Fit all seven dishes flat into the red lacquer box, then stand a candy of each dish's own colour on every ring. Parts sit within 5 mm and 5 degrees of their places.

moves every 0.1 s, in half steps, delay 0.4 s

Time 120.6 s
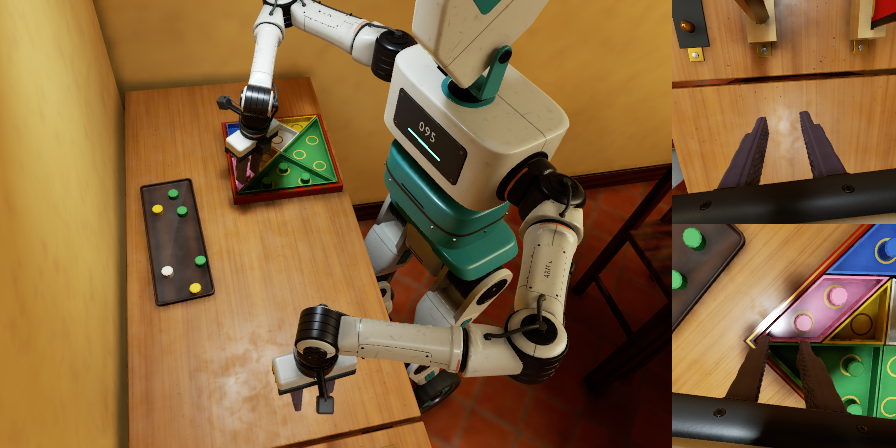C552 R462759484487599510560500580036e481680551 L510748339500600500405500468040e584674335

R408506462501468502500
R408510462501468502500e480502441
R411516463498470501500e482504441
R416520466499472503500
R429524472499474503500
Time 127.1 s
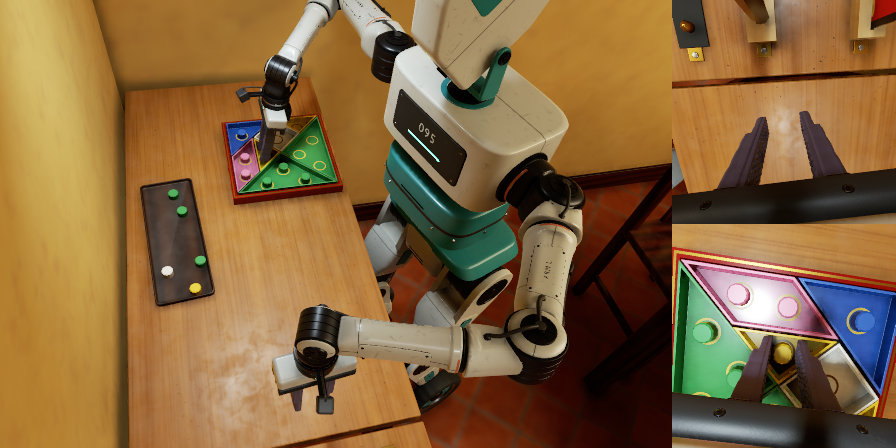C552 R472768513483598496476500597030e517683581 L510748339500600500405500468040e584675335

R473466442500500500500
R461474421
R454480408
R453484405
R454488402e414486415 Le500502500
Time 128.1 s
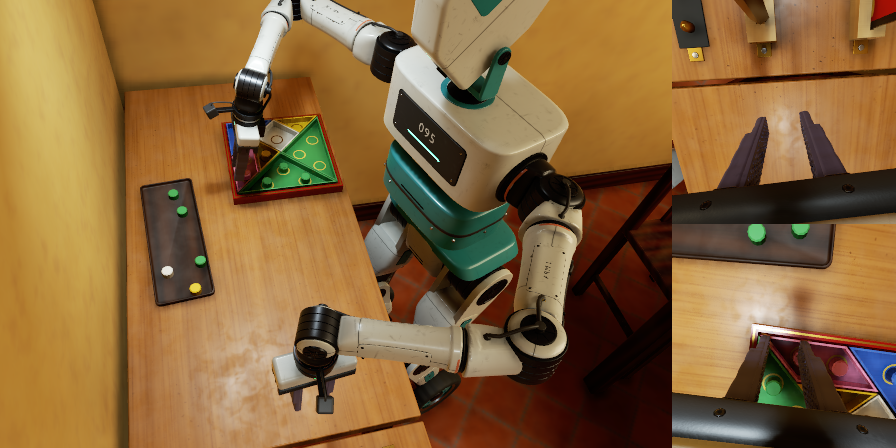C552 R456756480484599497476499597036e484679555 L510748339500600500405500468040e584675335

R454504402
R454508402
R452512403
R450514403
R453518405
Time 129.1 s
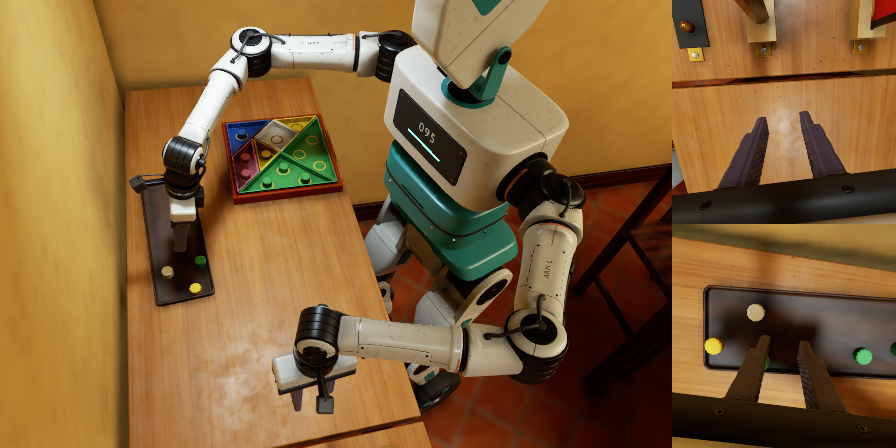C552 R430760427484599497476500597036e469682498 L510748339500600500405500468040e584674335

hold
hold
hold
hold
R500512500
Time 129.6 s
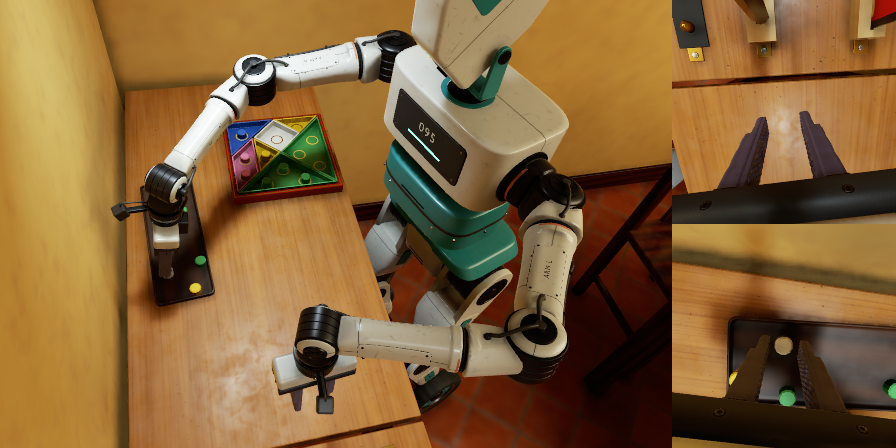C552 R426764418484599496476500597036e472686486 L510748339500600500405500468040e584674335

R500524500
R501528502
R501524502
R500514500
hold
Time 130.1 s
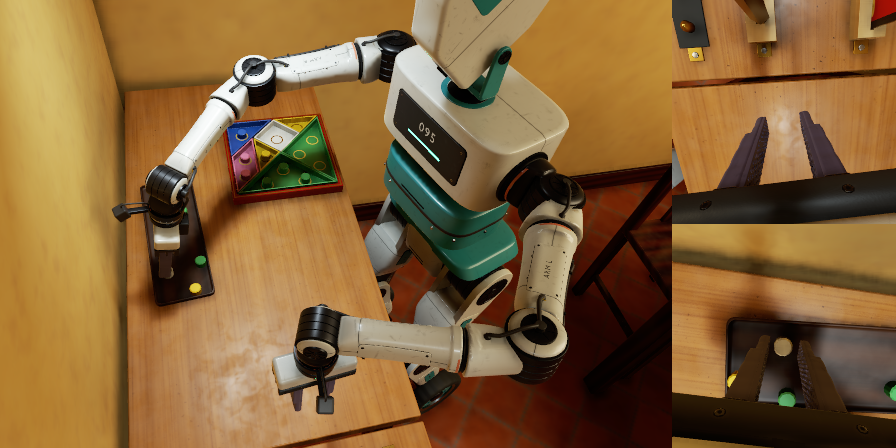C552 R426767418483599496476500597036e472687486 L510748339500600500405500468040e584674335

hold
R500500500500500500464
hold
hold
hold
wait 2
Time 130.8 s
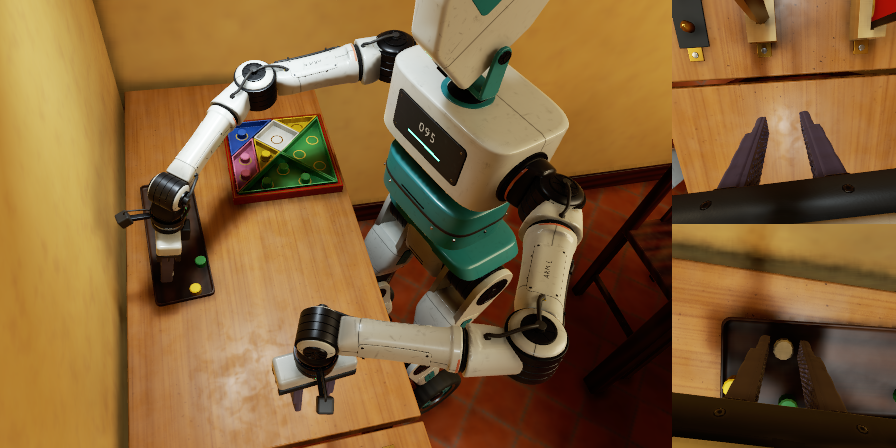C552 R426770418483599496476500597036e472689486 L510748339500600500405500468040e584674335

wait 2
R500486500
R501470502
R504448511500504500500
R511434524500506500500
R521442550499512498500
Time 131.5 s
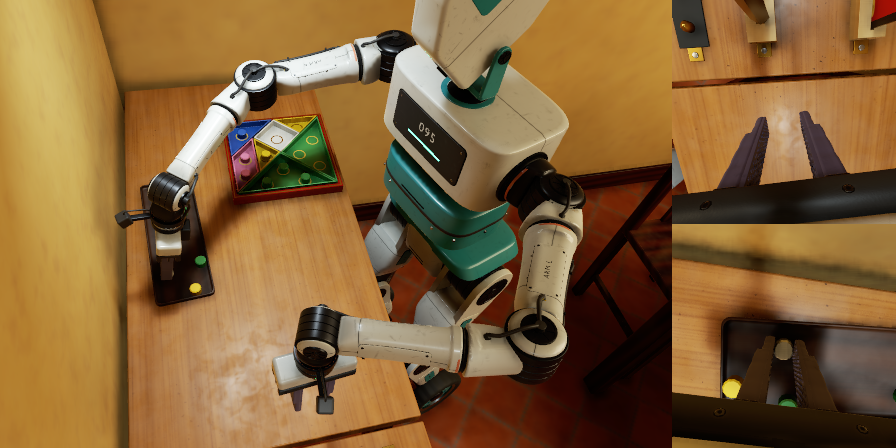C552 R426770419483599496476500597024e472688486 L510748339500600500405500468040e584674335

R534460577499520498500e484464587 Le500502500
R541476591501524497500
R545484596501526497500
R545488596501526497500
R544492597501526497500
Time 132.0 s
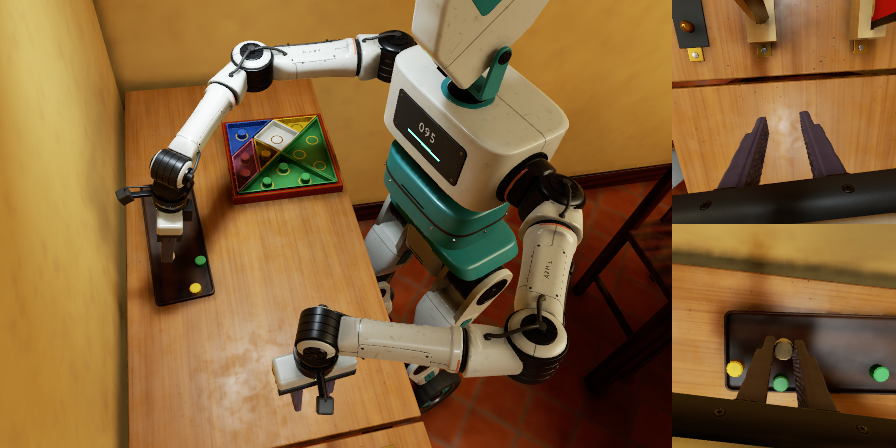C552 R429756427482598497483500599024e469679501 L510748339500600500405500468040e584674335

R544492597501526497500
R546494598503526497500
R546496598504526499500
R544498599502526499500
R544498599501526497500
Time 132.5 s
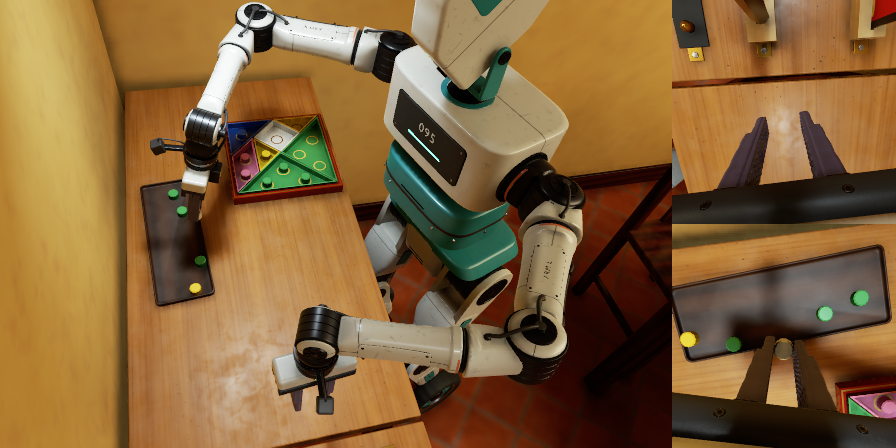C552 R441751453482598500507501600024e471676528 L510748339500600500405500468040e584675335

R544500597501524497500
R544504597501526497500
R545506596502526499500
R546508598502526499500
R545512596501526497500
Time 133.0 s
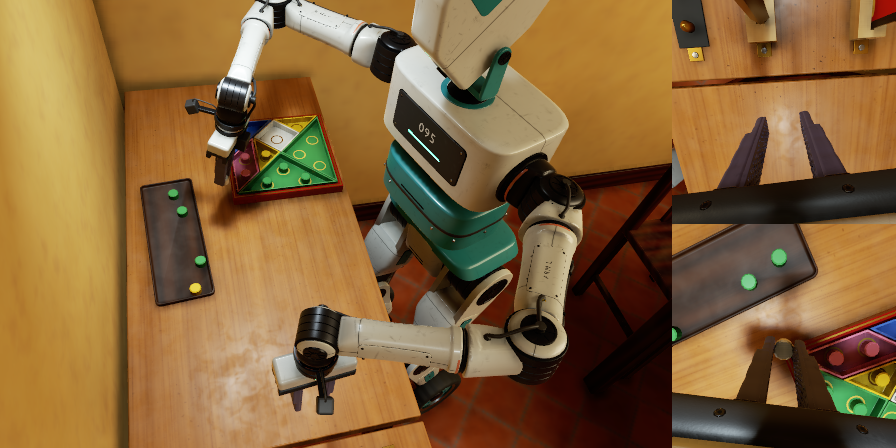C552 R454750479483598505531501595024e481678552 L510748339500600500405500468040e584675335

R543514595501526497500
R543514595502524499500
R545514594502524499500e602520555
R543516590502524499500e607524549
R536526578502522499500
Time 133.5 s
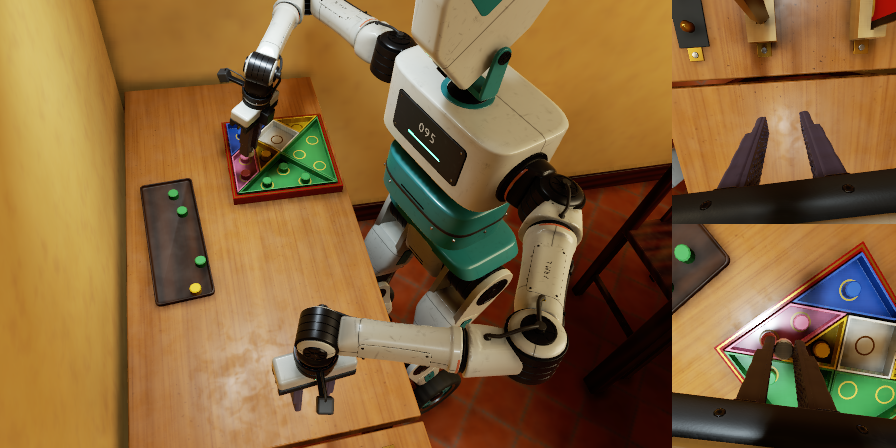C552 R466752506485599508553501585024e502681573 L510748339500600500405500468040e584675335

R528536562502516499500
R517540534502508499500
R507542512500504500500
R501534502
R498524501
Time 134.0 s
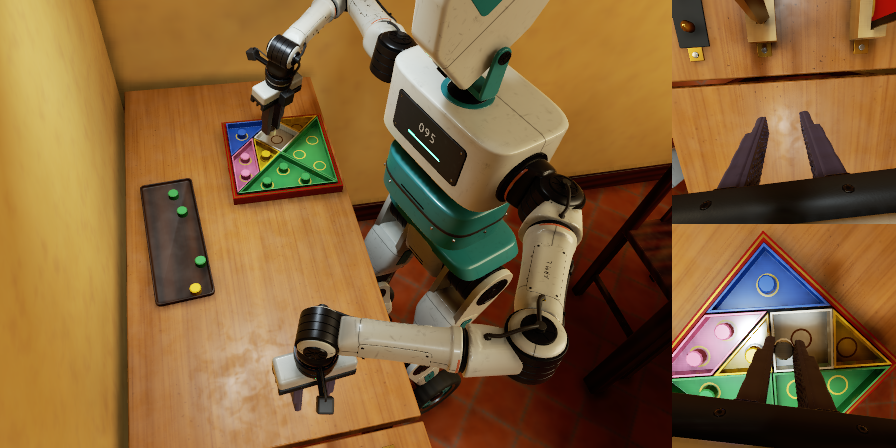C552 R477758530488599512570500571024e528685585 L510748339500600500405500468040e584675335

R500514500
R499506498500500500510
R500502500500500500507
hold
hold
